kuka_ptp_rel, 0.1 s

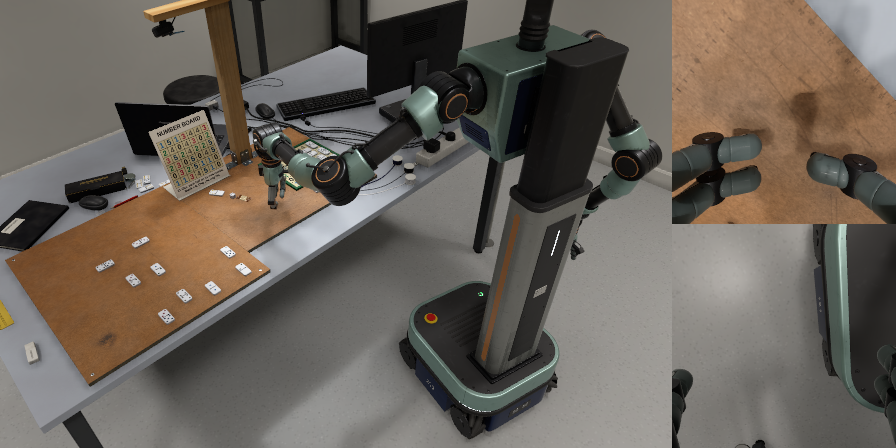R joints -46 10 78 14 -31 -89, 2 -309 447, 0 0 -100, 9 100 0, 126, tips 0 -75 146, 12 74 147, -12 74 147. L joints 1 59 85 60 -88 -40, 422 559 788, 2 -1 -100, -81 58 -3, 28, tips 0 23 130, 12 -22 131, -12 -22 131. Torso joints 656. Base. Camera -836 1007 1793, 68 -35 -64, -48 -88 -3

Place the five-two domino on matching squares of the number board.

L: PTP_REL {A1 -2.16, A2 2.71, A3 -2.35, A4 3.02, A5 2.49, A6 -6.31}
L: GRIP(27.8)
